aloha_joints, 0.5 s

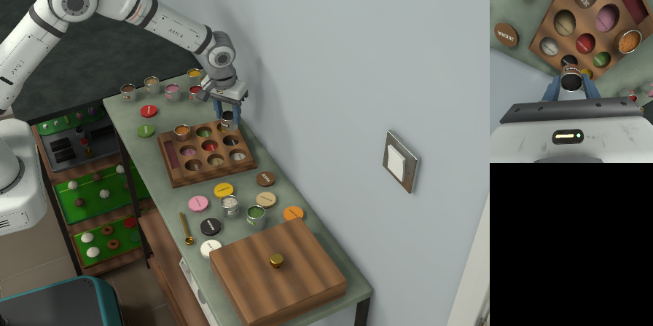R joints 1 42 89 5 45 -47, 677 3 108, 7 6 -100, -68 73 0, 43. Torso joints 544. Base. Camera 319 -1281 1186, 22 70 -68, 94 -33 -4
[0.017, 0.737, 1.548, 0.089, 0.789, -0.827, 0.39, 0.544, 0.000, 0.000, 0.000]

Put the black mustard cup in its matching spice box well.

[0.028, 0.748, 1.550, 0.085, 0.776, -0.836, 0.29, 0.544, 0.000, 0.000, 0.000]
